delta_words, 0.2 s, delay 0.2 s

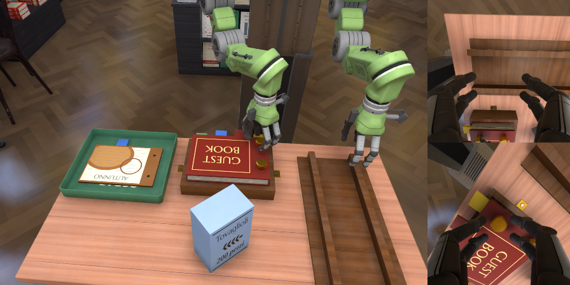R 138 664 700, 0 100 0, 57 0 -82, 40, tips 18 -28 147, 18 28 146, -18 28 146, -18 -28 146. L 394 625 617, -1 100 0, -9 0 -100, 79, tips 18 48 146, 18 -48 146, -18 -48 147, -18 48 146. Base. Camera 1609, 0 69 72, 100 0 0

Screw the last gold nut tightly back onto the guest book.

R right 5 near 3 ccw 51 close 1t500500500i500501500m500500500r500500500 L down 1 open 1t500500500i500500500m500500500r500500500 B500500500
